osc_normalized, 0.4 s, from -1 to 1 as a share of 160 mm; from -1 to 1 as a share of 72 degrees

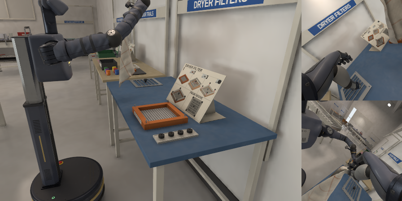R 506 -3 1362, -16 30 -94, -43 84 34, 0, tips 14 41 125, 21 53 126, 3 46 125, -12 47 122, -28 49 109. L 511 269 1163, 39 -19 -90, -81 39 -44, 80, tips 15 1 124, 21 -94 125, 4 -94 125, -13 -94 121, -27 -94 107. Base. Camera 265 -1396 1388, 27 90 -36, 96 -28 0

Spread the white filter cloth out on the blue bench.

[0.000, 0.000, 0.000, 0.000, 0.000, 0.000, 0.99, 0.000, 0.000, 0.000, 0.000, 0.000, 0.000, 0.000, 0.000, 0.000, 0.000, 0.000, 0.000, 0.000, 0.000, 0.000, 0.000, 0.000, 0.000, 0.000, 0.000, 0.000, -0.66, 0.000, 0.000, 0.000, 0.000, 0.000, 0.000, 0.000, 0.000, 0.000, 0.000, 0.000, 0.000, 0.000, 0.000, 0.000, 0.000, 0.000, 0.000]
